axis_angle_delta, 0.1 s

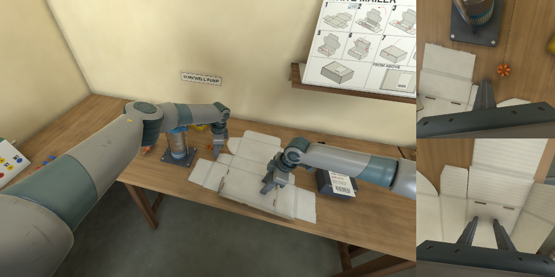R 587 -166 17, 4 20 -98, -98 18 0, 45. L 738 61 14, 0 2 -100, 99 16 1, 0. Base. Camera 134 13 729, 70 10 -71, 15 -99 0

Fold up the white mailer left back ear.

right position: -0.3 -0.1 -1.5; rotation: 0.22 0.45 0.87 0.5; gripper: 4.6
left position: -0.2 -1.0 1.5; rotation: -0.95 0.25 -0.17 1.1; gripper: 0.0
base: 0.0 0.0 0.0
